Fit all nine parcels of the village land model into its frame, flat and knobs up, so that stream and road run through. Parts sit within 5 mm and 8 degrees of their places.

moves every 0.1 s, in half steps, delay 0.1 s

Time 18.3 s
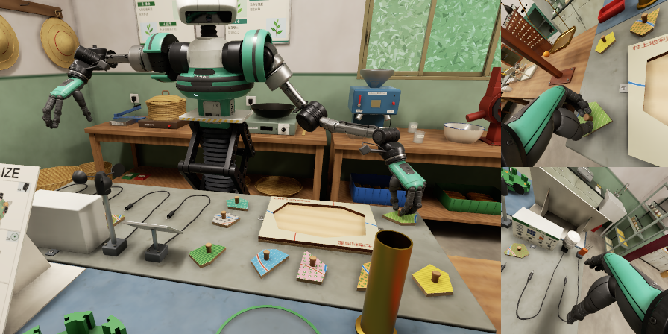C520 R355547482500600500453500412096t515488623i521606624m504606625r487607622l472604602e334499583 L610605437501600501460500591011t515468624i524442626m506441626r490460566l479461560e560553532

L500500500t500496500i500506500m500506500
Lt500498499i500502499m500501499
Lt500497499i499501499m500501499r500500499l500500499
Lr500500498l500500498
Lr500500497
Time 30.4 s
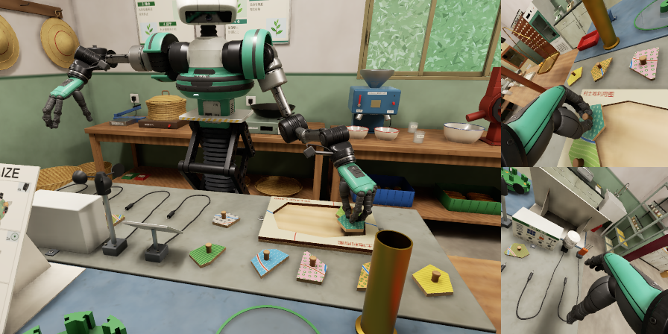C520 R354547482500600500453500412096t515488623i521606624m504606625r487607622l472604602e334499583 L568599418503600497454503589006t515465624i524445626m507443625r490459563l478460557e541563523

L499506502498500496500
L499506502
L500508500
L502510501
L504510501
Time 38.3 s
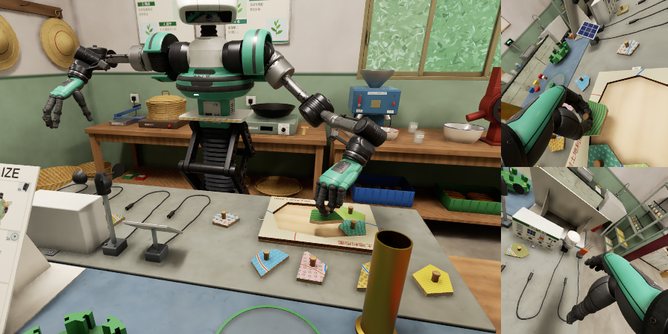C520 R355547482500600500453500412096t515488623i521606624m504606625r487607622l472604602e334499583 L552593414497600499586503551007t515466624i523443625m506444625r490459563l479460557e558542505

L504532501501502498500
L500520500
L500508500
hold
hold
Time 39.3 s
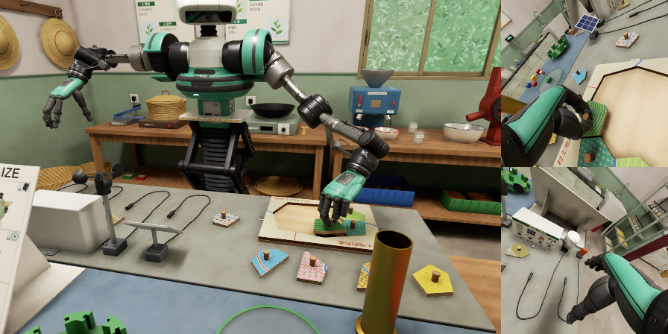C520 R354547482500600500453500412096t515488623i521606624m504606625r487607622l472604602e334499583 L552600415495600500583504556007t515466624i523443625m506444625r490459563l479460557e556544505

L500512500
L503512497
L507508495
L507506495
L505504497
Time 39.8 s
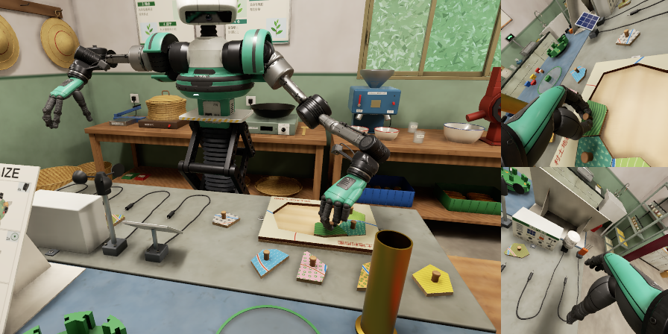C520 R354547482500600500453500412096t515488623i521606624m504606625r487607622l472604602e334499583 L553603414495600500583505556007t515466624i523443625m506444625r490459563l479460557e555544503

L501504498
hold
L499500502
hold
hold
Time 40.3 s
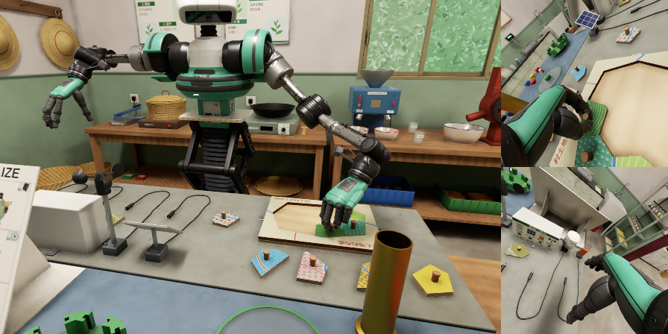C520 R354547482500600500453500412096t515488623i521606624m504606625r487607622l472604602e334499583 L553604414495600500583504556007t515466624i523443625m506444625r490459563l479460557e555544503

hold
Lt501499500i500501500
L500498500t500501500i500501500
L500496500i500499500m500499500
Lt500502500i500498500m500498500
L500496500t500502500i500497500m500497500
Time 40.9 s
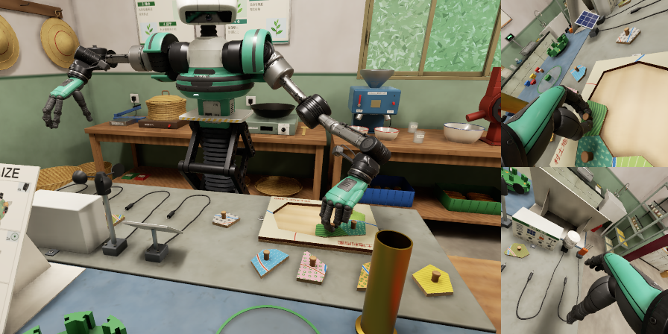C520 R354547482500600500453500412096t515488623i521606624m504606625r487607622l472604602e334499583 L553603414495600500583504556010t515467624i523442625m506443625r490459563l479460557e555544503

Lt500503500i500497500m500496500
L500496500t500508500i500490500m500489500r500500501l500500501
L502492501i500490500m500489500r500500502l500500502
L502486501
L498480499500498500500
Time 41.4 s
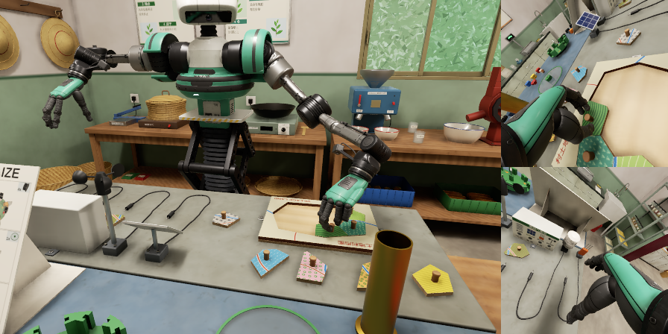C520 R354547482500600500453500412096t515488623i521606624m504606625r487607622l472604602e334499583 L553601414495600500583504556029t515475624i523431625m506431625r490459565l479460559e556543503

L493468489500492500500r500501501
L486462476500486497500
L471468453500472497500
L458482432501456498500l500501501
L447492410501444496500
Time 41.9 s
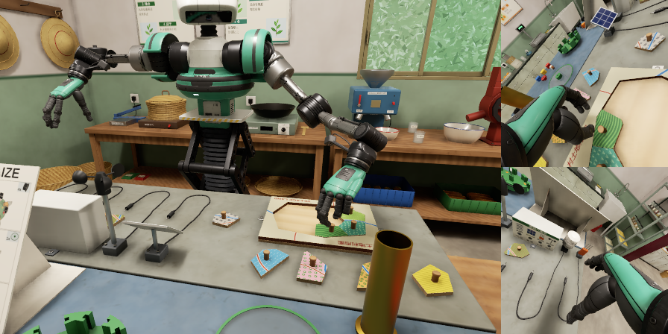C520 R355547482500600500453500412096t515488623i521606624m504606625r487607622l472604602e334499583 L547594404496600500569503572031t515476624i523430625m506430625r491460566l479461559e554543501

L443498399501436496500
L447500410501442496500
L457504429500456497500
L473512454500472497500
L488520477498484499500
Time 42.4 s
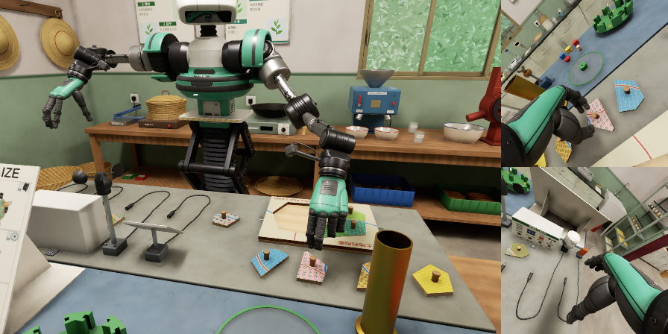C520 R354547482500600500453500412096t515488623i521606624m504606625r487607622l472604602e334499583 L535595384499600501531499595031t515476624i523430625m506430625r491460566l479461560e540541489

L496520492
L500514497498498499500
L500506500
hold
L500500500
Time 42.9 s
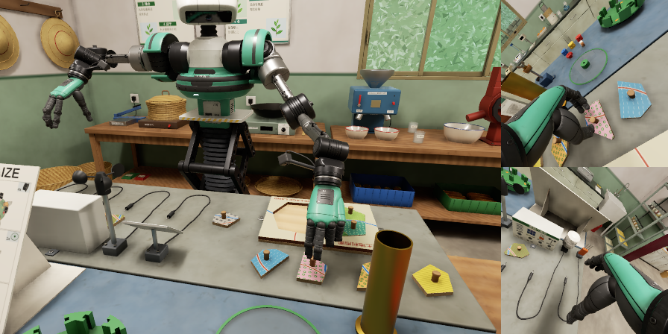C520 R354547482500600500453500412096t515488623i521606624m504606625r487607622l472604602e334499583 L534598383500600500528500596031t515476624i523430625m506430625r491460566l479461560e539541488

hold
L500502500t500498500i500502500m500502500
L500514500t500496500i500504500m500504500
L500526503i500504500
L500528503t500497500i500505500m500504500
L500524500t500497500i500505500m500504500
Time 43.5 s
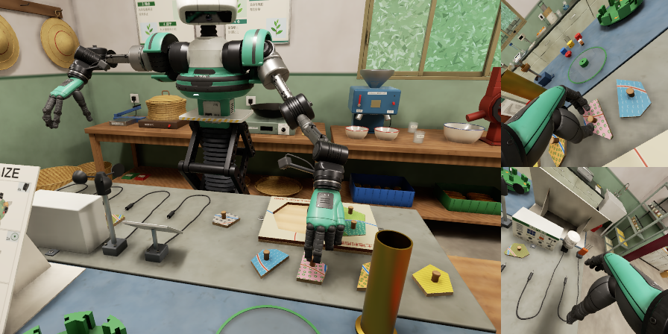C520 R354547482500600500453500412096t515488623i521606624m504606625r487607622l472604602e334499583 L534602383500600500528500596023t515473624i523434625m506434625r490460566l479461560e537541488

L500514500i500505500m500504500
L500508500t500497500i500505500m500504500
Lt500497500i500505500m500504500
Lt500497500i500505500m500504500
Lt500497500i500505500m500504500
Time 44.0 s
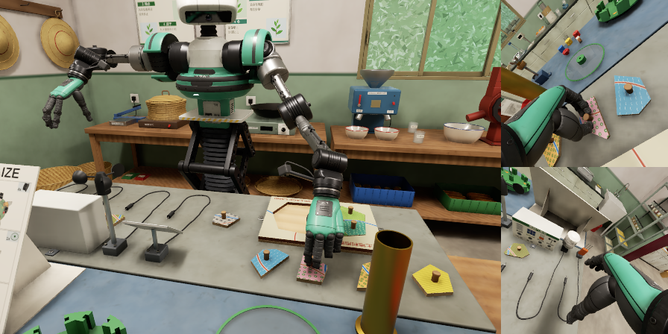C520 R354547482500600500453500412096t515488623i521606624m504606625r487607622l472604602e334499583 L534605383500600500528500596012t515468624i524442625m506440625r491460566l479461560e536541487

Lt500496501i500506500m500504501
Lt500501500i500500499m500504500
Lt500498499i500502499m500501499
L500498500t500497499r500500499l500499498
L500488500501500498500t500495499i500503500r500499498
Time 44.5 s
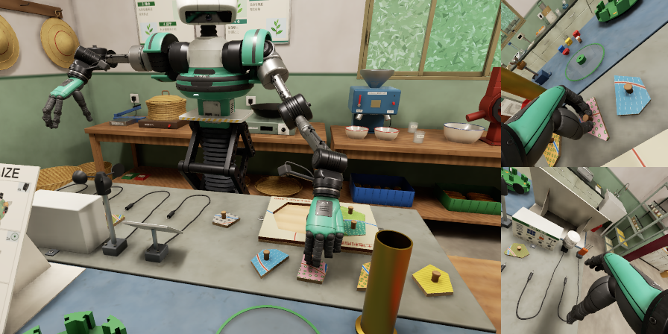C520 R354547482500600500453500412096t515488623i521606624m504606625r487607622l472604602e334499583 L534605383500600500528500596008t515468624i524446625m506444625r491460566l479461560e536541487

L500474503t500497500l500499498
L499456507500494500500m500501500r499500498
L497442513500484500500
L496444527500468500500t500498499r500500499
L494458542499452502500l501500499
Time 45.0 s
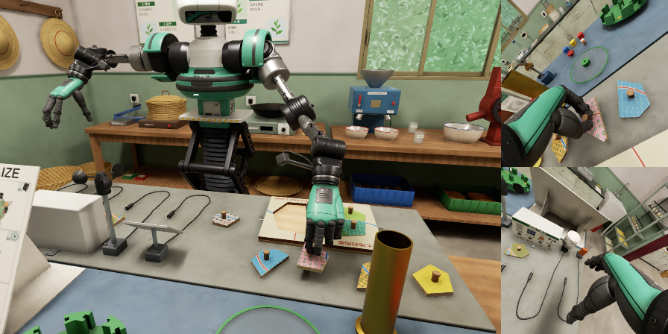C520 R354547482500600500453500412096t515488623i521606624m504606625r487607622l472604602e334499583 L534595385501600500519500598006t515466625i524447626m506443625r490460563l478460557e542545493

L494476555499438502500
L492492561499428502500
L491500565500424500500
L491500565500422500500
L491500565500420500500
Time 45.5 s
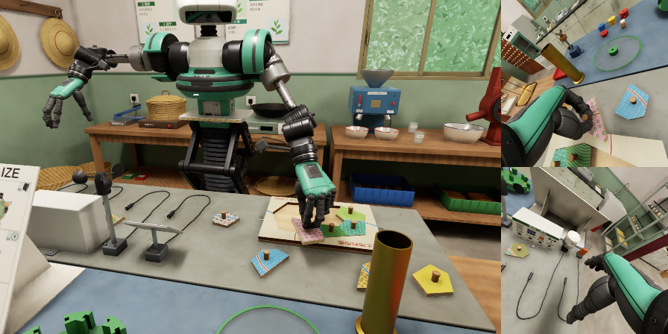C520 R354547482500600500453500412096t515488623i521606624m504606625r487607622l472604602e334499583 L533590401500600499458501591006t515466624i524447626m506443625r490459563l479460557e542555506

L491502565501422498500
L492502563503426497500
L492502558501430498500
L493508546501444498500
L495516532503460497500
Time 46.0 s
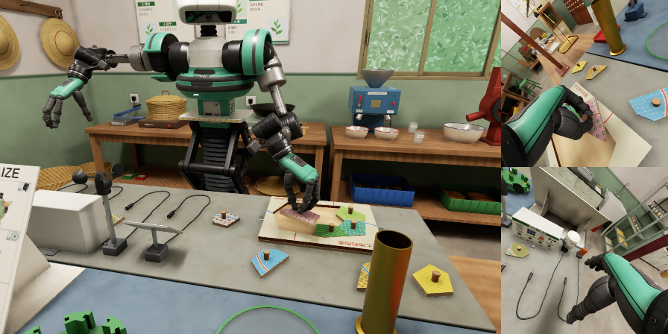C520 R354547482500600500453500412096t515488623i521606624m504606625r487607622l472604602e334499583 L531591417502600498410502543006t515466624i524447626m506443625r490459563l479460557e531561509

L498530519503478500500
L498538509503490500500
L497534503
L498520499
L500508500
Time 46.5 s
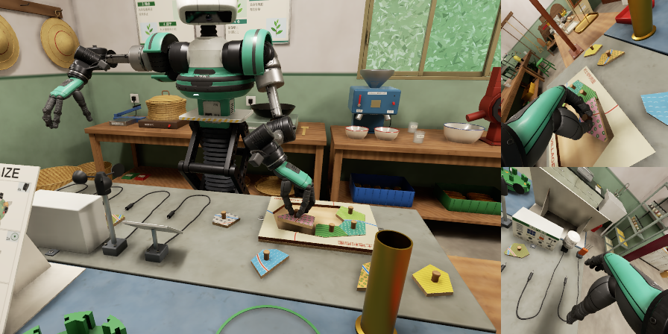C520 R355547482500600500453500412096t515488623i521606624m504606625r487607622l472604602e334499583 L531598421503600500404503529006t515466624i524447626m506443625r490459563l479460557e528563510

hold
hold
L501504498503494497500
L503506497502490494500
L501504496504490495500
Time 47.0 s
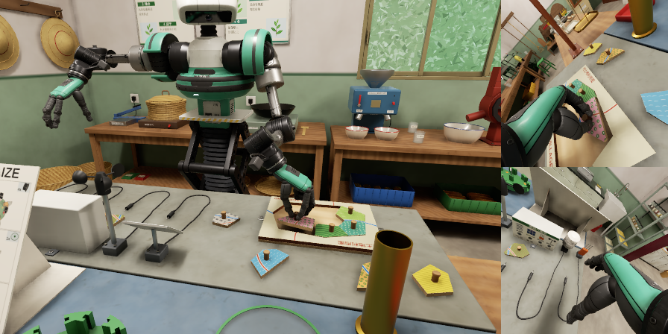C520 R355547482500600500453500412096t515488623i521606624m504606625r487607622l472604602e334499583 L531600421505600501404504526006t515466624i524447626m506443625r490459563l479460557e526562509

L501504498501492498500
L501504498
L502506501
L500508500
L500510500
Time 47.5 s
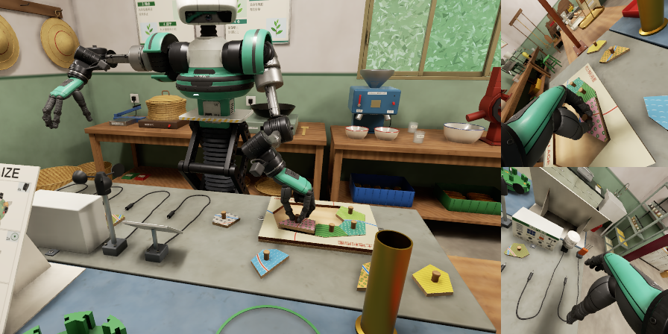C520 R354547482500600500453500412096t515488623i521606624m504606625r487607622l472604602e334499583 L531601420506600502403505522006t515466624i524447626m506443625r490459563l479460557e525562508

L500510497t501498499m500502499
L500510497
L501506496
L501504496
L500504497
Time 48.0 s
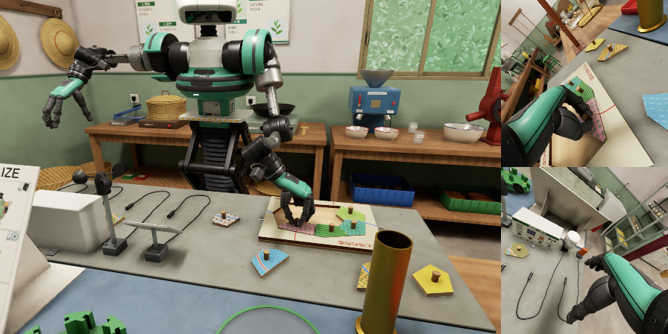C520 R354547482500600500453500412096t515488623i521606624m504606625r487607622l472604602e334499583 L531604419506600502403505522006t516466624i524448625m507444625r490459563l479460557e525562507

L500504500
hold
hold
hold
L500498500t500499500m500501500
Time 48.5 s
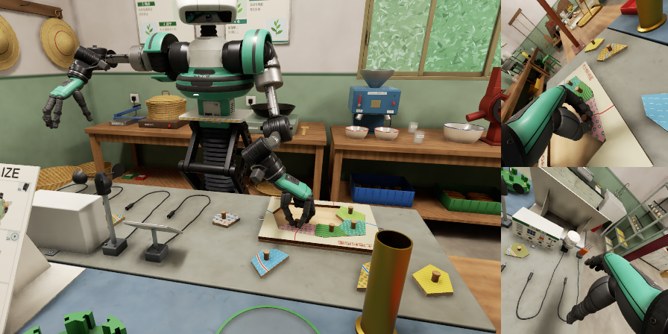C520 R354547482500600500453500412096t515488623i521606624m504606625r487607622l472604602e334499583 L531604419506600502403505522005t516466624i524448625m507444625r490459563l479460557e525562507

Lt499500500m500501500
L500498500t500501500i500499500m500499500
L500496500t500502500i500498500m500498500
Lt500502500i500497500m500497500
L500496500t500503500i500496500m500497500
L500496500t500508500i500487500m500491500r500500501l500500501
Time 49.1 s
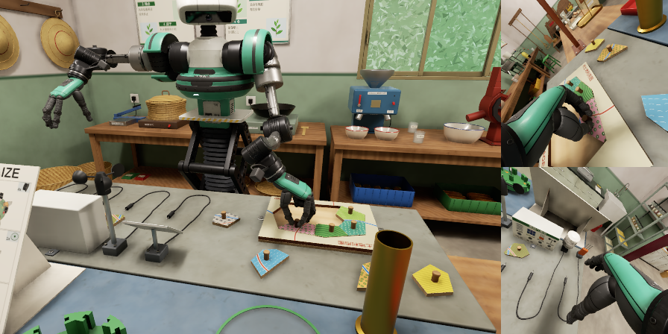C520 R354547482500600500453500412096t515488623i521606624m504606625r487607622l472604602e334499583 L531604419506600502403505522010t515469624i524446625m507441625r490459563l479460557e525562507

L500492500t500509500i500485500m500490500r500500502l500500502
L500486500t500506500
L499478502t500501500r500500502
L488466506500504500500l500501501
L472458508500510500500
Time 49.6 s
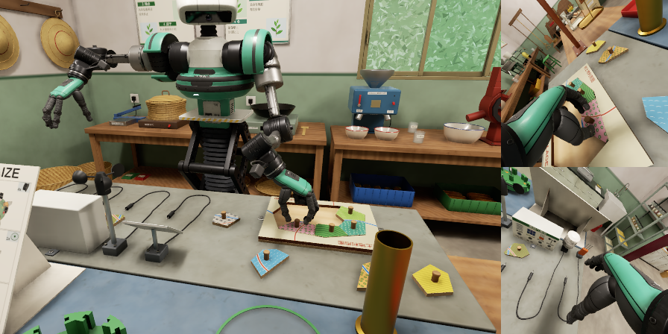C520 R354547482500600500453500412096t515488623i521606624m504606625r487607622l472604602e334499583 L531600420506600502403505522031t515477624i524430625m507431625r490460565l479460559e525562507

L446468515500518503500
L419482524500526503500
L392492531500534503500
L376498535501540506500e481516526
L372500537501542506500e481512523
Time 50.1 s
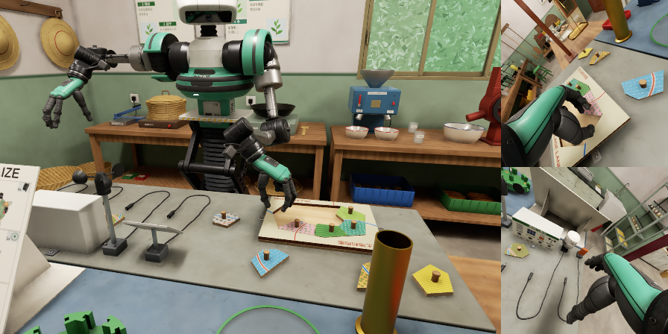C520 R354547482500600500453500412096t515488623i521606624m504606625r487607622l472604602e334499583 L510594426504600501411503545031t515476624i524430625m507430625r490460566l479461559e521565513

L376500535501540506500e476510519
L396500529501534506500
L419506524502526504500
L450516514500516503500
L474522507500508503500
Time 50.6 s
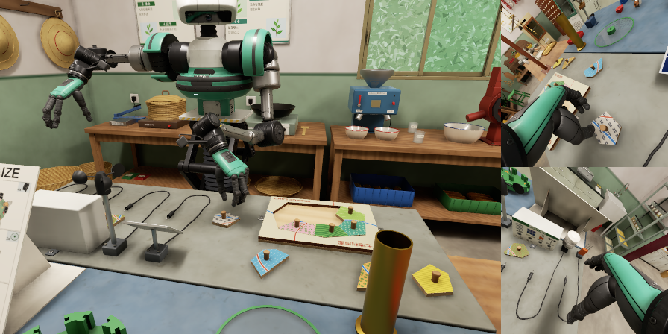C520 R354547482500600500453500412096t515488623i521606624m504606625r487607622l472604602e334499583 L482594434500600500429500570031t515476624i524430625m507430625r490460566l479461559e516567517

L490520502502504501500
L497512500
L502506501
hold
L501500498
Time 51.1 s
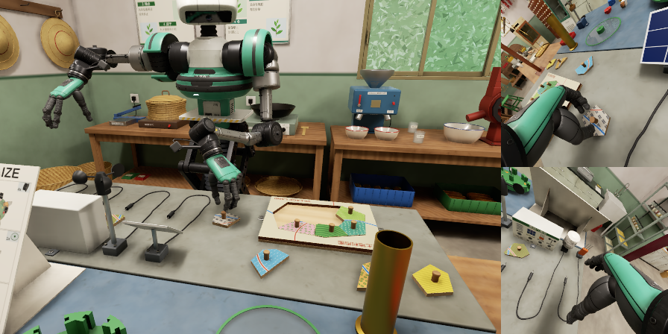C520 R354547482500600500453500412096t515488623i521606624m504606625r487607622l472604602e334499583 L480598435500600501431499572031t515476624i524430625m507430625r490460566l479461559e516567518

hold
L500502500t500498500i500502500m500503500
L502512501t500496500i500504500m500505500
L502526501i500504500m500505500e514498499
L502528501t500497500i500504500m500505500e521496494
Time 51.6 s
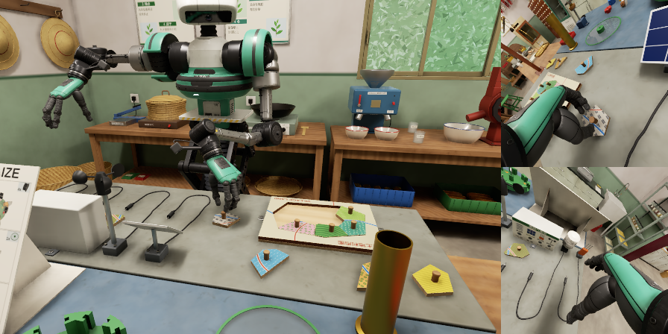C520 R354547482500600500453500412096t515488623i521606624m504606625r487607622l472604602e334499583 L480600435500600501430499572025t515474624i524433625m507434625r490460566l479461559e517567518

L500524500t500497500i500504500m500505500e517498495
L500516500i500504500m500505500e510500498
L500508500t499497500i500504500m500505500
Lt499497500i500505500m500505500
Lt500497500i500505500m500505500
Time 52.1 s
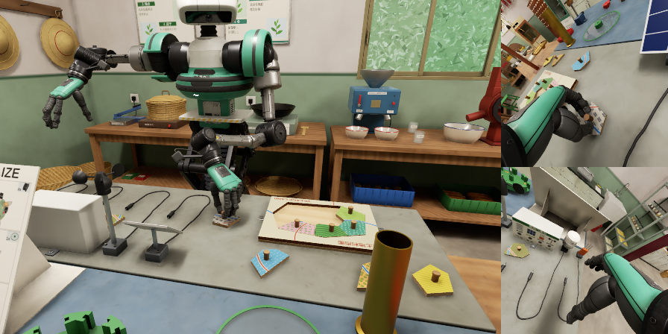C520 R354547482500600500453500412096t515488623i521606624m504606625r487607622l472604602e334499583 L480605435500600501431499572014t515469624i524439625m507442625r490460566l479461559e519567517

Lt500497500i500505500m500506500
Lt500499500i500505500m500501499
Lt500501500i500505500
Lt500497499i499501499m499502499
L500498500r500500498l500500499
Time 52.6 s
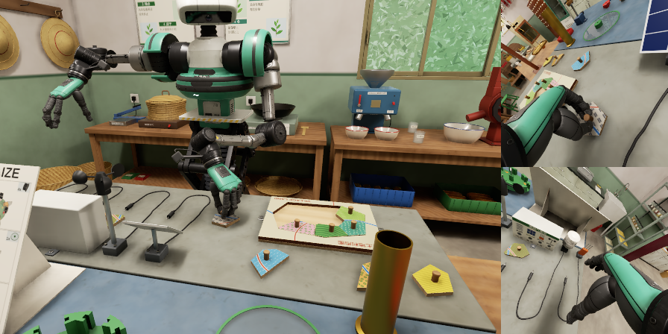C520 R354547482500600500453500412096t515488623i521606624m504606625r487607622l472604602e334499583 L480605435500600501431499572009t515469624i524446626m507445625r490460566l479461559e519567517

L500488500m500503500l500499498
L502474501498502499500
L507456501498508499500r500500499
L517442501500518500500
L535444498500536500500
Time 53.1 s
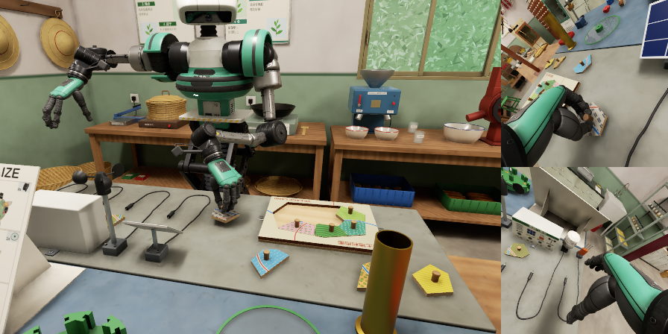C520 R354547482500600500453500412096t515488623i521606624m504606625r487607622l472604602e334499583 L481598435500600500434500575007t515467624i523444625m507447625r490460564l478460557e522567516

L554460497500552500500
L569480497500568500500
L579494498500580500500e636452539
L584500499500586500500
L585500500500588500500
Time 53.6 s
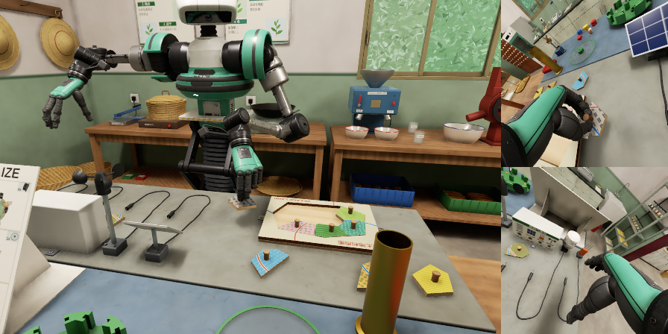C520 R354547482500600500453500412096t515488623i521606624m504606625r487607622l472604602e334499583 L498591434501600500487500599007t515467624i523444625m507447625r490460563l478460557e553556523

L587500498499588502500
L585500497499586502500
L582498495500580503500e568406496
L578498494500574503500e537436489
L579500492499574502500e512468482
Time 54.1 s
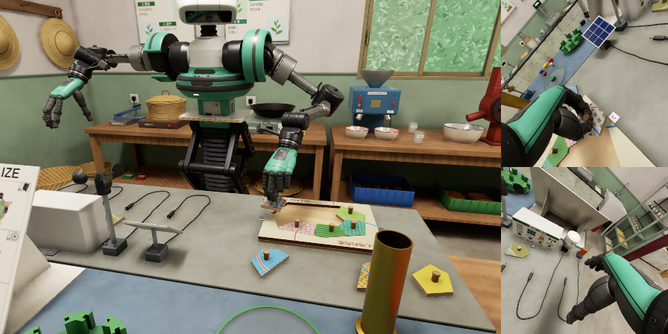C520 R355547482500600500453500412096t515488623i521606624m504606625r487607622l472604602e334499583 L520591433500600499563500578007t515467624i523444625m507447625r490460563l478460557e575532525

L580500493499576502500e496494471
L581500496500580503500
L581500496500586503500
L582498495500586500500
L579498495500582500500
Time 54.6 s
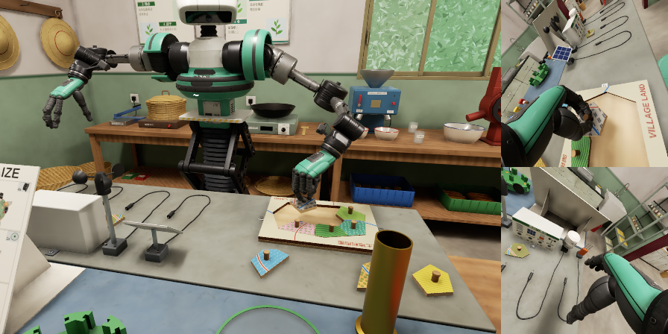C520 R355547482500600500453500412096t515488623i521606624m504606625r487607622l472604602e334499583 L542591431497600499599503515007t515467624i523444625m507447625r490460563l478460557e570532511

L569502497503572500500
L552508499503556500500
L534518499501538498500
L517530501501520496500
L507536501501508496500
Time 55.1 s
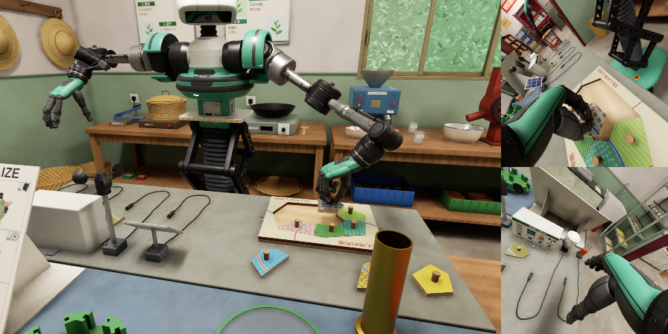C520 R354547482500600500453500412096t515488623i521606624m504606625r487607622l472604602e334499583 L556594430496600500593504464007t515467624i523444625m507447625r490460563l478460557e558530494

L503528500
L500516500
hold
hold
hold
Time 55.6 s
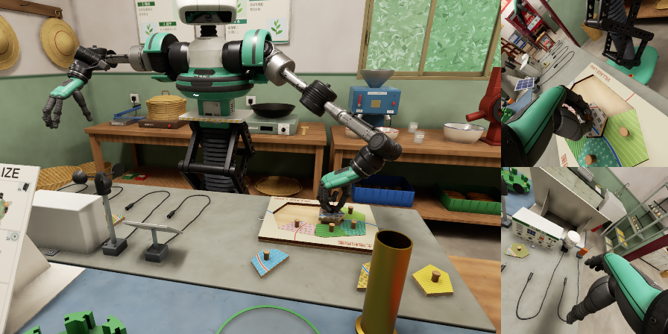C520 R354547482500600500453500412096t515488623i521606624m504606625r487607622l472604602e334499583 L556599430497600501592503462007t515467624i523444625m507447625r490460563l478460557e556531492

L498504499499496502500
L496508499499492504500
L496506502
L499506502
L500508500498498499500
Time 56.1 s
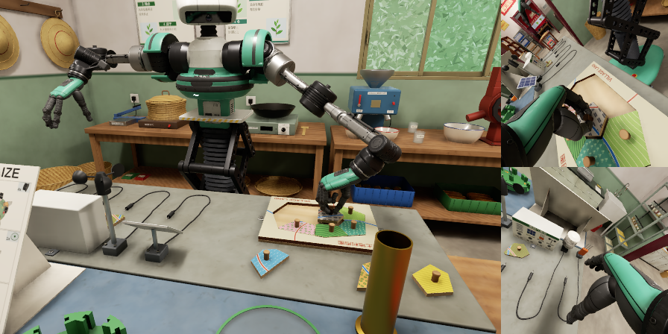C520 R355547482500600500453500412096t515488623i521606624m504606625r487607622l472604602e334499583 L556601430495600500594505465007t515467624i523444625m507447625r490460563l478460557e556532493

L501510498
L505510497500500500500
L505510494
R500500500 L504508495l501500499
L504504498t500499500
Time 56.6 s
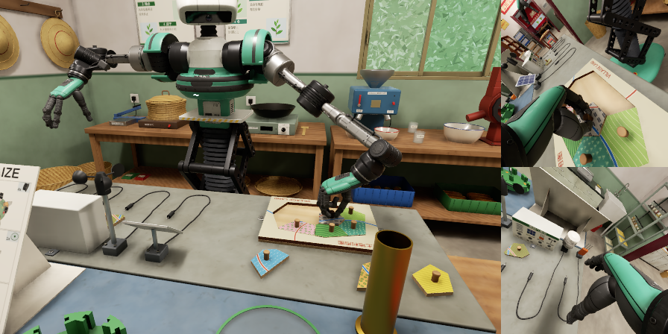C520 R354547482500600500453500412096t515488623i521606624m504606625r487607622l472604602e334499583 L557603429495600500594505466006t515467624i523444625m507447625r490460563l479460557e552531489

L503502500
L500502500
L500502500
hold
hold
